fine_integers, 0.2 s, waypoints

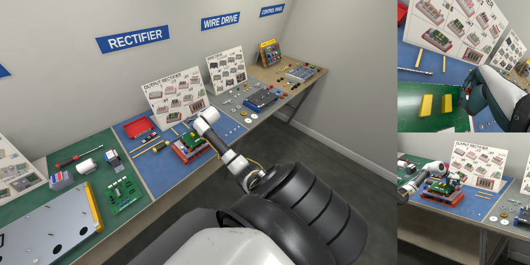R 507 -445 81, 7 -4 -100, 89 -46 8, 1, tips 18 34 106, 19 56 108, 6 44 68, -10 41 61, -21 40 55. Base. Head -39 48. Camera 52 -54 698, 52 -42 -75, -63 -77 0
50677,-44505,8111,26185,15989,560,55,1764,3446,10588,1852,5649,10773,628,4353,6821,-1017,4052,6068,-2119,3976,5487,0,0,0,-6853,8384

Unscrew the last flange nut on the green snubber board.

50811,-44439,8078,22533,21001,908,0,1866,4295,10183,2061,4703,10218,627,4353,6520,-990,4110,5842,-2093,3980,5354,-9,-1,1,-6849,8384
